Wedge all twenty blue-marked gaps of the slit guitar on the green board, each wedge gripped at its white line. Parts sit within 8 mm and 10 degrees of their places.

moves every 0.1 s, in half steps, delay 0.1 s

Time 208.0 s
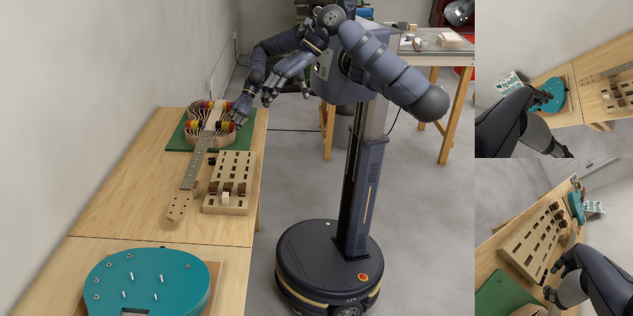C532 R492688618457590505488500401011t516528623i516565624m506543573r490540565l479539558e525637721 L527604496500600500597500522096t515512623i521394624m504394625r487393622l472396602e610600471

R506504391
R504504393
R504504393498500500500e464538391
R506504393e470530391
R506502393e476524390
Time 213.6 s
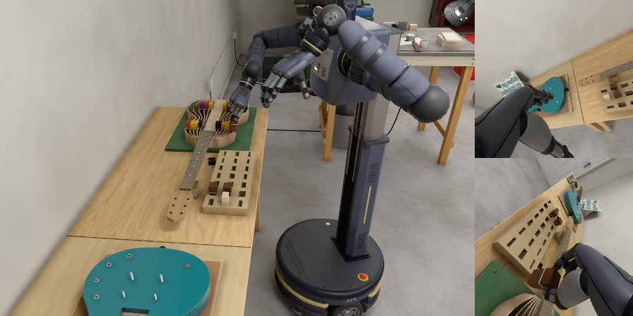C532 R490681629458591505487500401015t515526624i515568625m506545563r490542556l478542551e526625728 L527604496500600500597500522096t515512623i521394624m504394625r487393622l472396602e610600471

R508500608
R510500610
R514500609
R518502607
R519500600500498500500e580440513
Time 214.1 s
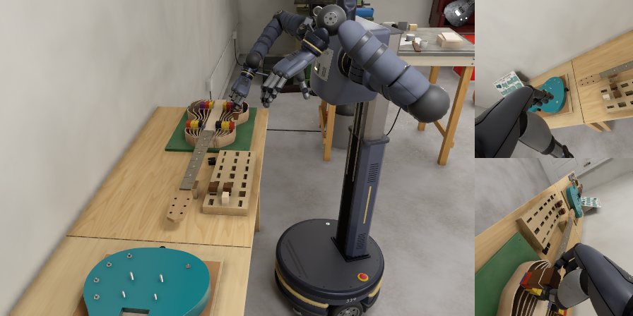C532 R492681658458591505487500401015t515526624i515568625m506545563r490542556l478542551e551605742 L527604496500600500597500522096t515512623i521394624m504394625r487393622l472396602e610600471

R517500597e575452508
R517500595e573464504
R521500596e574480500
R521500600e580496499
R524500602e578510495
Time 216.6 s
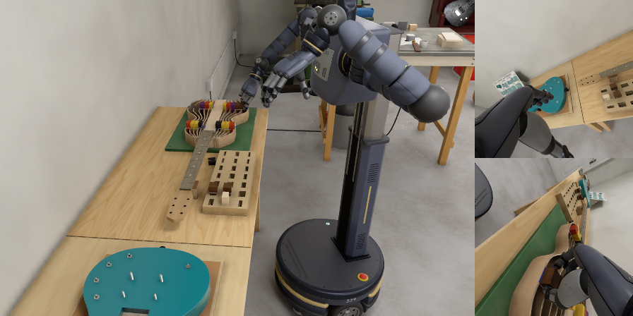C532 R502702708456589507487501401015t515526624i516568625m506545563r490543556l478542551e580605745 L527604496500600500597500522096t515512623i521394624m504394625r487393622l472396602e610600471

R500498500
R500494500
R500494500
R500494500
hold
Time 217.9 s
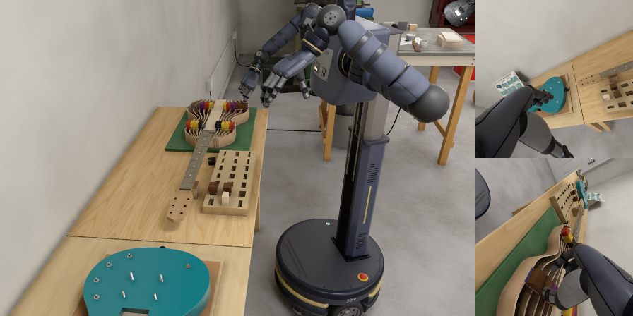C532 R501691707456589507487501401019t515524624i516571625m506545563r490543556l478542551e584599744 L527604496500600500597500522096t515512623i521394624m504394625r487393622l472396602e610600471

R482484409m500499508l500499503
R482500411t500498500i499502500m500500506r500499507l501498506
R486504425m500500505r500499505l501499504
R488502433r500499505l500500503
R491500437498500500500l500500502
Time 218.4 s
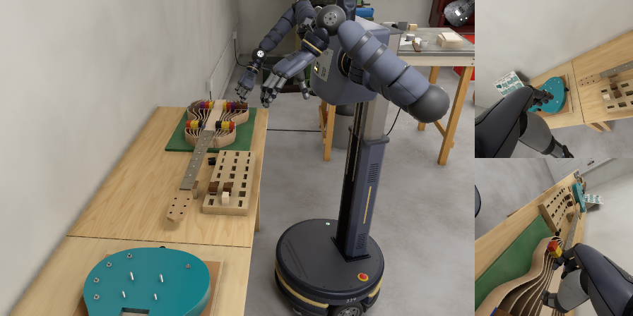C532 R498685687456589507487502401027t515518624i515576625m506543571r490541562l478539556e570593744 L527604496500600500597500522096t515512623i521394624m504394625r487393622l472396602e610600471

R491502439
R491502441
R489502437
R487504419500500498500
R483504403t500504500i500496500
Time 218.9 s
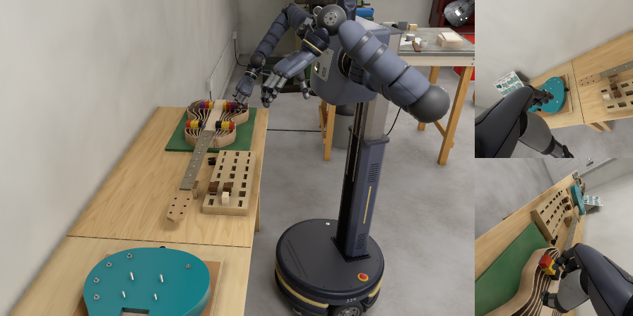C532 R495686669456590507487501401027t515518624i515576625m506543574r490540566l478539559e558601744 L527604496500600500597500522096t515512623i521394624m504394625r487393622l472396602e610600471

R482502395
R482502393t500511498i501489498m500500498r500500498l501500499
R486504393t500502500i500497500m500501500r500500501l501500500
R488504393498500500500t500509499i501491499m500500499r500500499l501500499
R490504394t500496501i500504501m500500502r500500501l500500501
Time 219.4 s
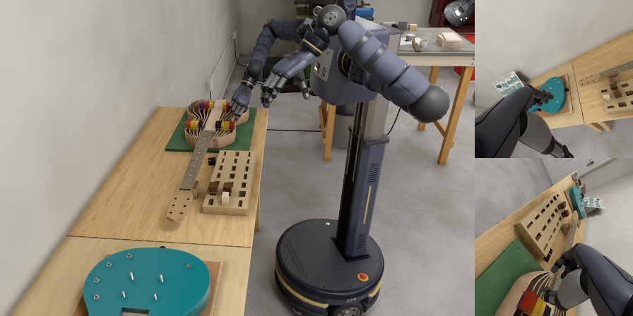C532 R491687641457590507487501401015t515525623i516568624m507543573r490540565l479539559e535618735 L527604496500600500597500522096t515512623i521394624m504394625r487393622l472396602e610600471

R490502394
R492502392i499505501e424554414
R492502392i499502500e429546405
R492504392e437542402
R492504392
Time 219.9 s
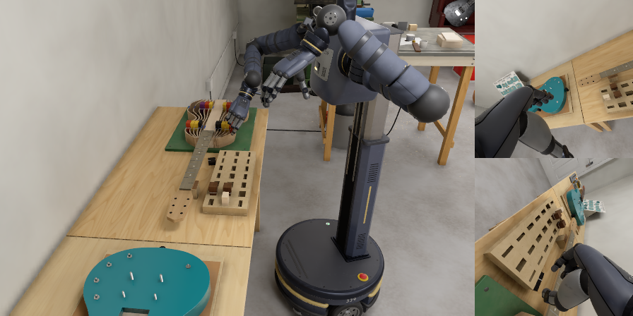C532 R488688613457590506487501401020t515522624i515572626m507543575r490540566l479539559e514633713 L527604496500600500597500522096t515512623i521394624m504394625r487393622l472396602e610600471

R492504392
R492504394
R492504394498500498500
R492502394
R492502394e480508396
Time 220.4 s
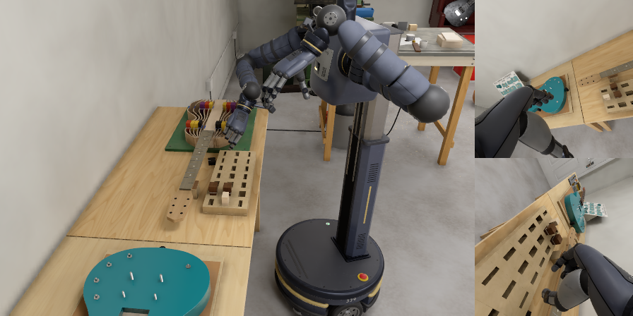C532 R486690584458590506487500401021t515522624i515572625m507543575r490540566l479539559e503643685 L527604496500600500597500522096t515512623i521394624m504394625r487393622l472396602e610600471

R492502392
R492504392
R494506394
R492510396498498500500
R493518402
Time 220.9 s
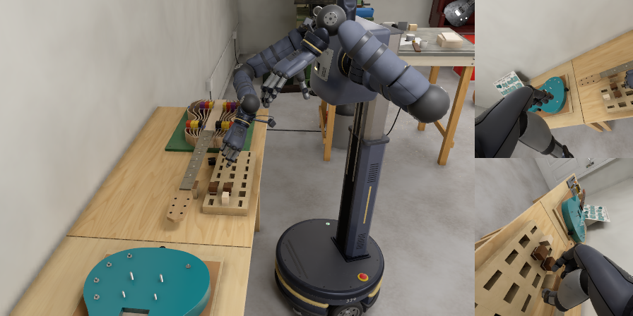C532 R485691558458591506487501401021t515522624i515572625m507543575r490540566l479539559e501644656 L527604496500600500597500522096t515512623i521394624m504394625r487393622l472396602e610600471

R494536430
R498546460
R498532486e508506485
R498510498e500498498
hold
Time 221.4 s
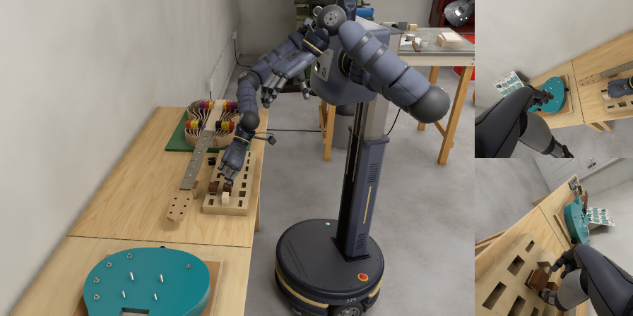C532 R484698538458591505488500401021t515522624i515572625m507543575r490540566l479539559e505646640 L527604496500600500597500522096t515512623i521394624m504394625r487393622l472396602e610600471

R500500502
R500502500
R500516500500502500500
R500530502
R500536502
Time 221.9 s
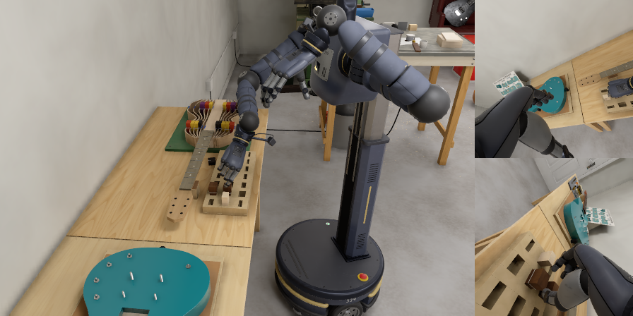C532 R483700539458591505488500401021t515522624i515572625m507543575r490540566l479539559e505647640 L527604496500600500597500522096t515512623i521394624m504394625r487393622l472396602e610600471

R500530502
R502516500
hold
hold
R500500500t500505500i500495500
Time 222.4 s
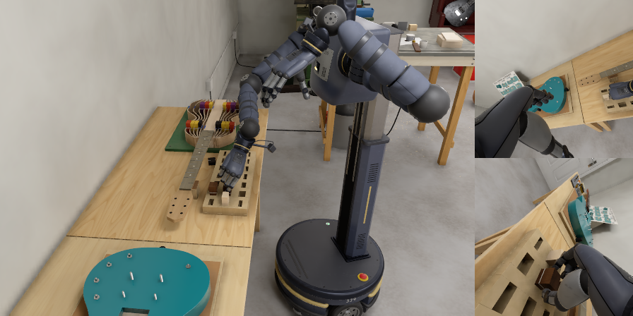C532 R483706539458591505487500401021t515522624i515572625m507543575r490540566l479539559e507649639 L527604496500600500597500522096t515512623i521394624m504394625r487393622l472396602e610600471

Rt500506500i500494500
Rt500506499i501495499m500500499r500500499
Rt501510498i502490498m500500497r500500497l500500498
Rt501515496i502485496l501500497
Rm500500497r500500497
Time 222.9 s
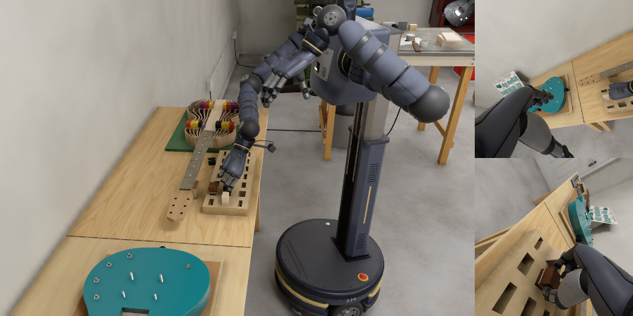C532 R483706539458591505487500401015t515526624i516568625m507543573r490540564l478539558e507649639 L527604496500600500597500522096t515512623i521394624m504394625r487393622l472396602e610600471

Rt501515496i501485496m500500497r500500497l501501497
Rt501515496m500500497r500500497
R500494500m500500497r500500497l500500498
R500466500m500500497r500501497l500500498
R500432502
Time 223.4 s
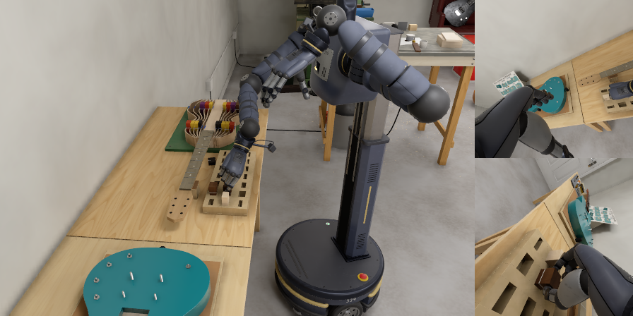C532 R483705539458591505487500401014t515526624i515568625m507543568r490540560l479540554e507649639 L527604496500600500597500522096t515512623i521394624m504394625r487393622l472396602e610600471

R499408506m500500497r500501497l500501498
R496406521e468456520
R488424552m500500497r500501498l500501498
R479452583
R475478601
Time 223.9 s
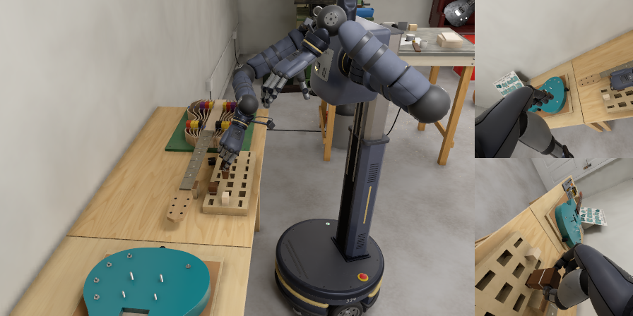C532 R482684546458591505487500401014t515526624i515568625m507543564r490541557l478541552e500641645 L527605496500600500597500522096t515512623i521394624m504394625r487393622l472396602e610600471

R474492608m500501499r499502499l500501499
R476500607
R476500605e501486602
R476500605e507480602
R476500605e515480601
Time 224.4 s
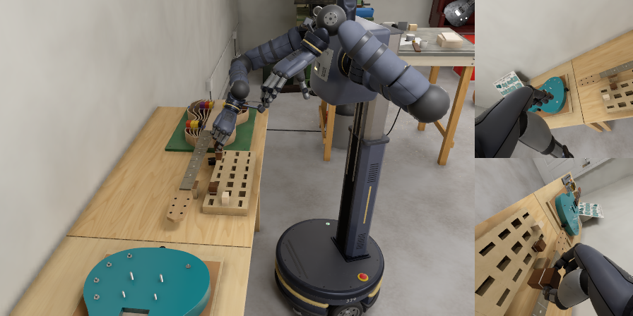C532 R475682574458590505487499401015t515526624i515568625m507544563r490543556l478542550e498639673 L527604496500600500597500522096t515512623i521394624m504394625r487393622l472396602e610600471

R476500605e521478598
R476500607
R476498607
R476500605
R475500603
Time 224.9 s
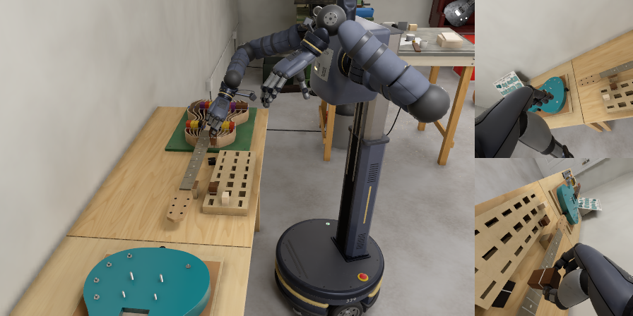C532 R469682600458591505487499401015t515526624i515568625m507544563r490543556l478542550e504633700 L527604496500600500597500522096t515512623i521394624m504394625r487393622l472396602e610600471

R476500605
R476498605
R476498605
R476500605
R476500605
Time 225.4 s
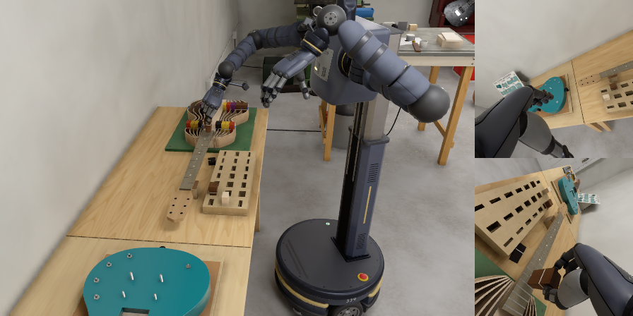C532 R461681630458591505487500401015t515526624i515568625m507544563r490543556l478542550e517624720 L527604496500600500597500522096t515512623i521394624m504394625r487393622l472396602e610600471

R474500606
R474498606
R476498605
R476498605
R476500605
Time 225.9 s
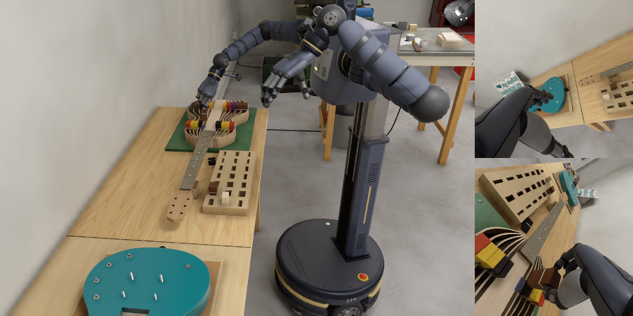C532 R455681656458591505487500401015t515526624i515568625m507544563r490543556l478542550e530616732 L527604496500600500597500522096t515512623i521394624m504394625r487393622l472396602e610600471

R476500605
R475500603
R475498603
R476498605
R476500605e504492504
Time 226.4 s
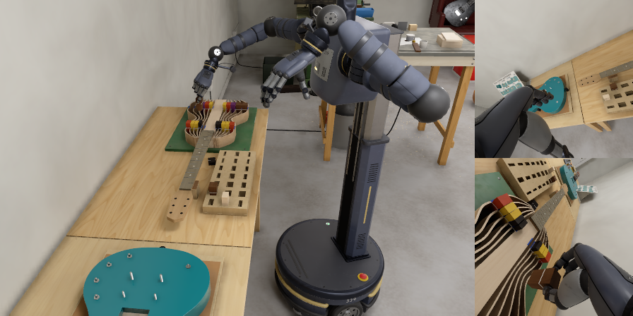C532 R448681684458591505487500401015t515526624i515568625m507544563r490543556l478542550e537613737 L527604496500600500597500522096t515512623i521394624m504394625r487393622l472396602e610600471

R476502605
R477502601502500500500
R483514580
R486522558
R493516529
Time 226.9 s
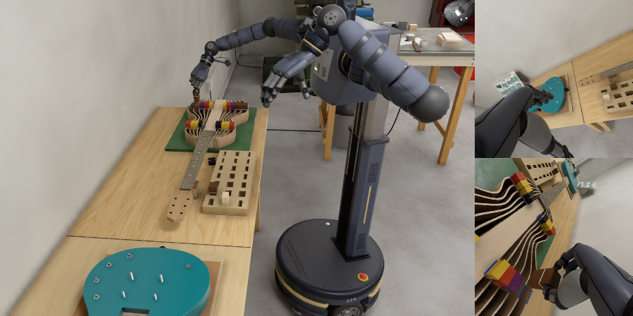C532 R442683712458591505487500401015t515526624i515568625m507544563r490543556l478542550e537614736 L527604496500600500597500522096t515512623i521394624m504394625r487393622l472396602e610600471

hold
R500500500t500515496i503485496m500501500
hold
hold
R502520500500498498500t501517496i502482495
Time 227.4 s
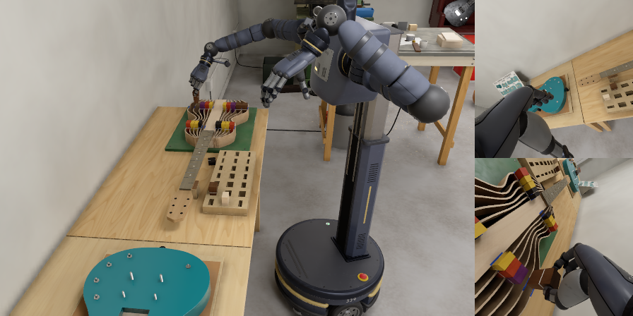C532 R441684714458591506487500401015t515526624i516568625m507545563r490543556l478542550e535615736 L527604496500600500597500522096t515512623i521394624m504394625r487393622l472396602e610600471

R502538500t501520495i502480494
R502550500t502521494i503479493
R500548502
R500542502
R501536506
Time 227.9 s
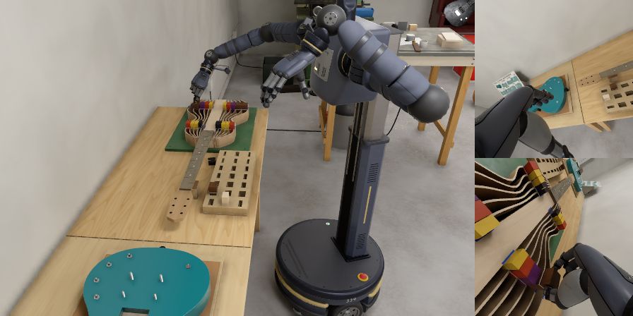C532 R441695714459591505488500401015t514526624i516567625m507545563r490543556l478542550e533619734 L527604496500600500597500522096t515512623i521394624m504394625r487393622l472396602e610600471

R503532508
R503530506
R502518504
hold
R502502500
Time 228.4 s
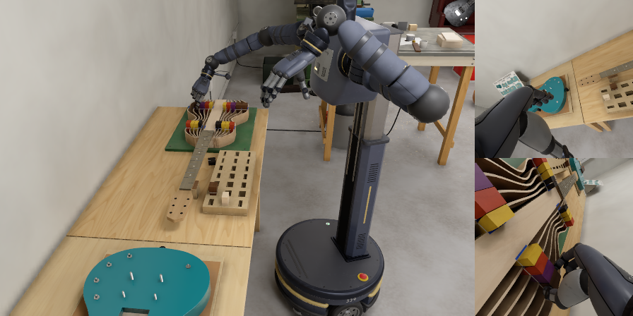C532 R442702716459591505488500401015t515526624i516568625m507545563r490543556l478542550e531623732 L527604496500600500597500522096t515512623i521394624m504394625r487393622l472396602e610600471

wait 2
R500498500
R500494500
R500492500
hold
R502494500t502521494
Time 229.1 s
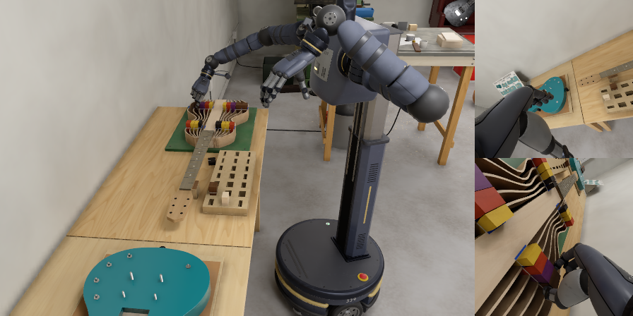C532 R441701716459591505488500401015t516526624i516568625m507545563r490543556l478542550e532623732 L526604496500600500597500522096t515512623i521394624m504394625r487393622l472396602e610601471

hold
Rt501516496i501485496
R502498500t500505499i500495499
R500496498t500499500i500501500
R500468498t500498500i501502500e501480506
R502436496t500497500i501503500
R505424475t500496500i501504500
R510432447t499493500i499505500m500499505r500498504l501498503
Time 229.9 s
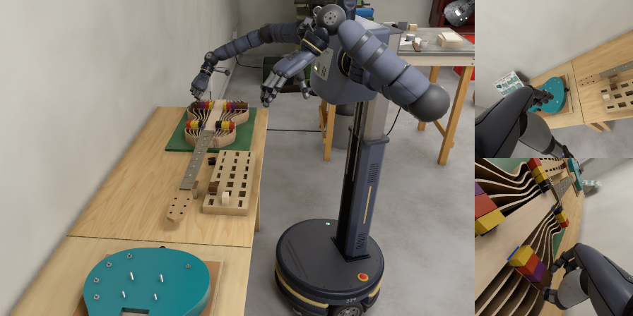C532 R441697716459591505488500401018t516524624i516570625m507545563r490543556l478542550e533619733 L527604496500600500597500522096t515512623i521394624m504394625r487393622l472396602e611600471

R513458418i499504500m500498507l500499503
R515484400i499503500m500498507r500498507l501498506
R518500389m499500506r500500504l500499503
R518504389m499500504r500500502l501498504
R518506389m500500503r500500502l501499503
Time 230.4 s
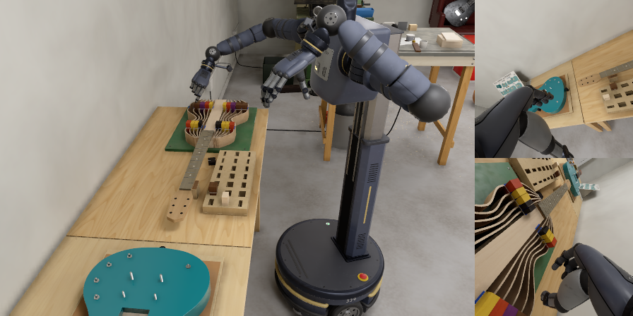C532 R445685694459591505488501401027t515517624i516576625m507543571r490541562l478540556e536614736 L527604496500600500597500522096t515512623i521394624m504394625r487393622l472396602e611600471

R518504389m500500502e474502487
R518504389r500500502
R518502389t500505500i499496500r500499502l500500501
R518504389t500506499i500495499
R518504389t500503500i500497500
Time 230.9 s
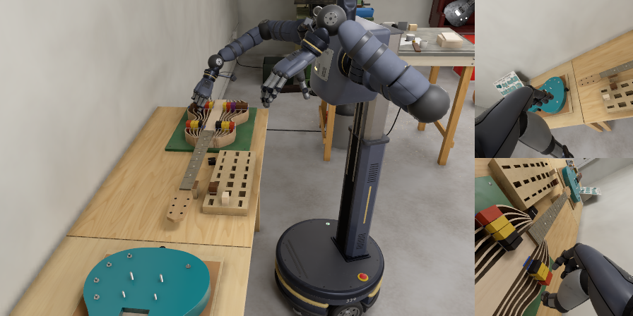C532 R450686664459591505488501401026t515518624i515575625m506543574r490541565l479539559e529616732 L527604496500600500597500522096t515512623i521394624m504394625r487393622l472396602e610600471

R518504389t500506499i500494499
R518504389t501512498i501488498m500500497r500501498l501501498
R518504389t500502500i500498500m500501500r500500501l500501500e450522451
R518504389t500496501i500504501m500500501r500500501l500500501
R518504391
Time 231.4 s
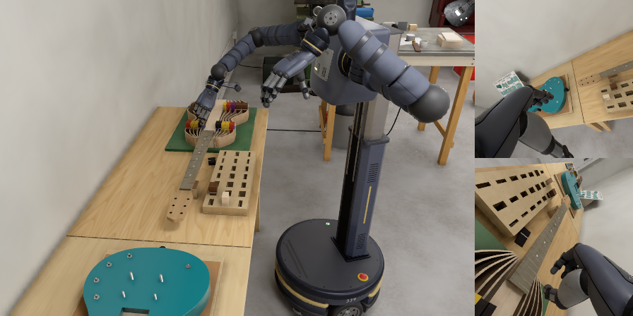C532 R455688634459591505488500401010t516529623i516565624m506544572r490540565l479539558e516622721 L527604496500600500597500522096t515512623i521394624m504394625r487393622l472396602e610600471

R518504391
R518502391498500502500
R518502389
R518504389
R518504389e466524409
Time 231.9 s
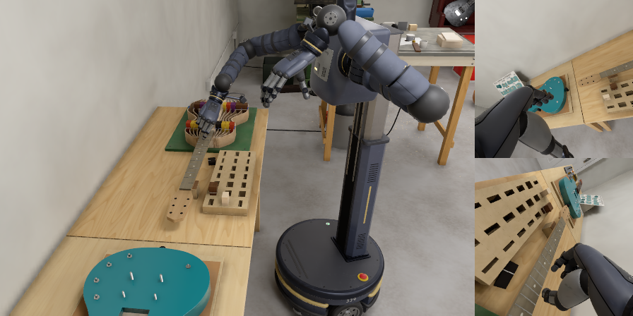C532 R460689605459591505488500401020t515522624i516572625m506543574r490540566l478539560e505631702 L527604496500600500597500522096t515512623i521394624m504394625r487393622l472396602e610601471

R518504391
R518504391
R518504391
R518502389
R518502389
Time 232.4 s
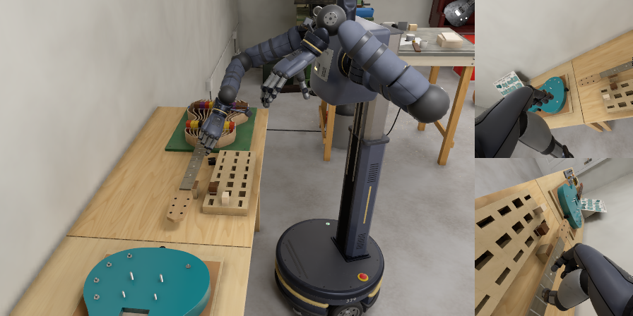C532 R465690576459591505488500401020t515522624i516572625m506543574r490540566l478539560e498638676 L527604496500600500597500522096t515512623i521394624m504394625r487393622l472396602e610600471

R520504391e502508393
R518510393e508504392
R517518398e517506398
R514534424e523516419
R509546455e522518449
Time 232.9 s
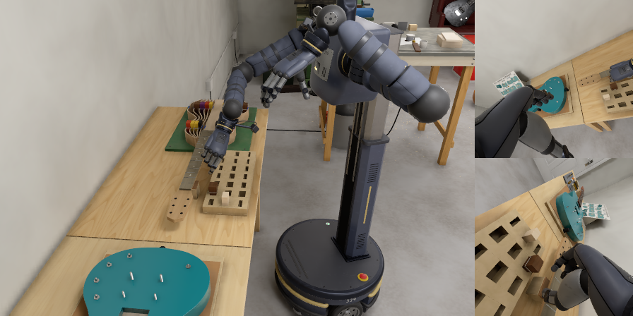C532 R469692546459591505488500401020t515522624i516572625m506543574r490540566l478539560e500640647 L527604496500600500597500522096t515512623i521394624m504394625r487393622l472396602e610600471

R502534482
hold
hold
R500500502
R500504500
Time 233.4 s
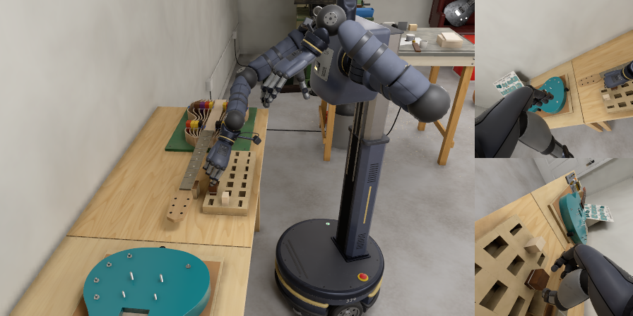C532 R471699540458591505488500401020t515522624i516572625m506543574r490540566l478539560e503642640 L527604496500600500597500522096t515512623i521394624m504394625r487393622l472396602e611600471

R500516500500502500500
R500530502502502500500
R500534502
R498530500
R500518500
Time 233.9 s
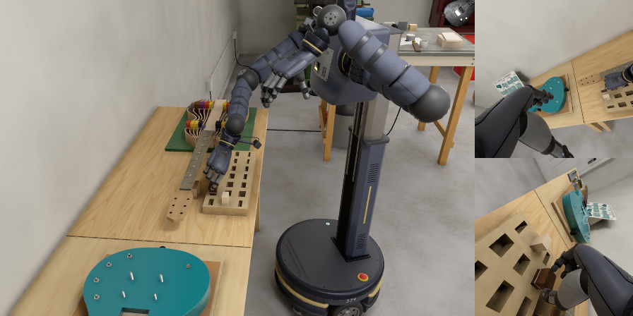C532 R470704540459591506487501401020t515522624i516572625m506543574r490540566l478539560e504644639 L527604496500600500597500522096t515512623i521394624m504394625r487393622l472396602e611600471

hold
hold
Rt500505500i500496500
Rt500506500i500490500
R500500500t500506500i500493500
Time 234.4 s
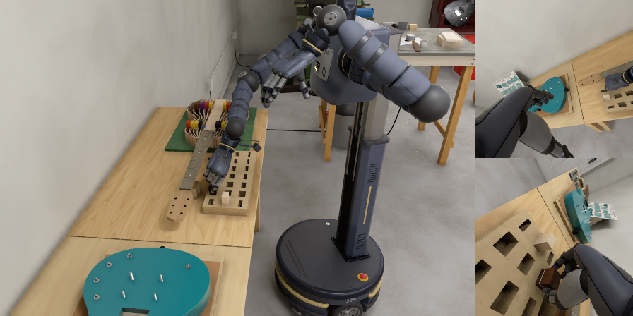C532 R470706540458591506487501401019t515523625i516571625m506543574r490540566l478539560e505645639 L527604496500600500597500522096t515512623i521394624m504394625r487393622l472396602e611600471

Rt500503499i500498499
Rt501510498i501493498m500500498r500500498l501500498
Rt501516496i501487496m500500497r500500497
Rt501517496i502485496l501501497
Rt501517495i502483495m500500497r500500497l501500497
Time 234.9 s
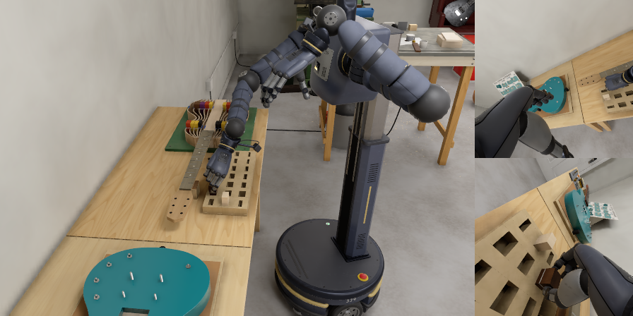C532 R470706540458591506487501401014t515526624i515568625m506543572r490540564l479539558e505645639 L527604496500600500597500522096t515512623i521394624m504394625r487393622l472396602e611600471

R500494500m500500497r500500497l501500497
R500466500m500500497l500500498
R498432502t501516496m500500497r500500497l500500498
R497406508
R496400523m500500497r500501497l500501498
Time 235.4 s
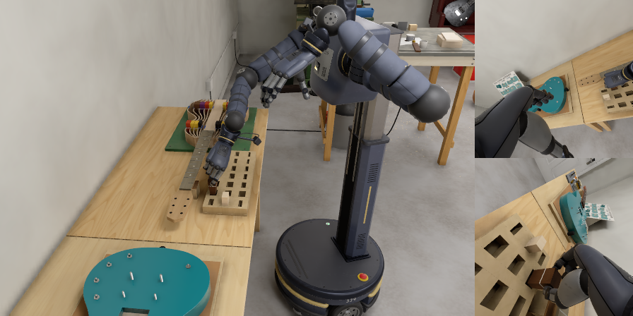C532 R470697540458591506487500401014t515527624i515568625m506544568r490540560l479539554e503643640 L527604496500600500597500522096t515512623i521394624m504394625r487393622l472396602e611600471

R490422555e468464558
R482454589m500500497r500501498l500501498e472474588
R476480609e482486605
R476494613e494496609
R476500613m500501498r500501499l500501499e502494608
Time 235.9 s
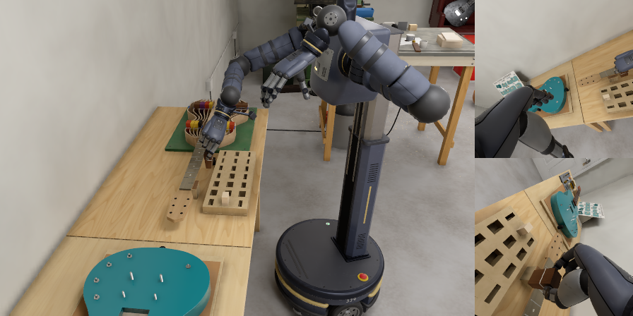C532 R466682560458591505487500401014t515526624i515568625m506544564r490541557l478540552e496635658 L527604496500600500597500522096t515512623i521394624m504394625r487393622l472396602e611600471

R478500613e508490608
R478500611e514486605
R478500613m500501500r499501499e519482600
R476498613e525478598
R476498613e531476593
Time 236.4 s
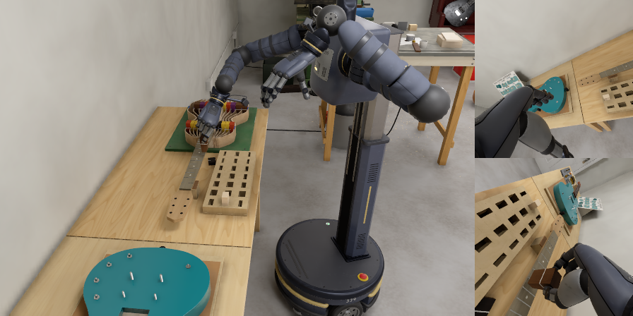C532 R460682590458591506487500401015t515526624i515568625m506545563r490542556l478541551e499633686 L527604496500600500597500522096t515512623i521394624m504394625r487393622l472396602e611600471

R476500611500500500500e534474587
R478500611
R478500611
R478498611
R476498611
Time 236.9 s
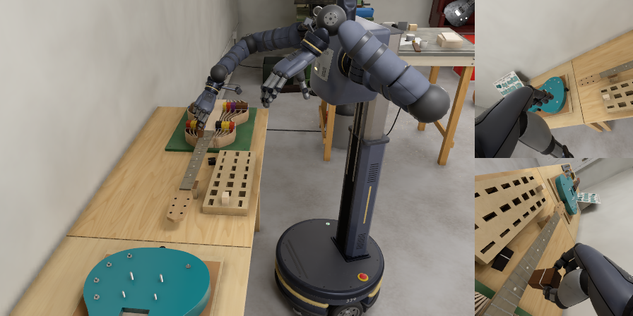C532 R454682620458591505488500401015t515526624i515568625m506545563r489542556l478541551e508626710 L527604496500600500597500522096t515512623i521394624m504394625r487393622l472396602e610600471

R476500611
R476500611
R478500611
R478498611
R478498611
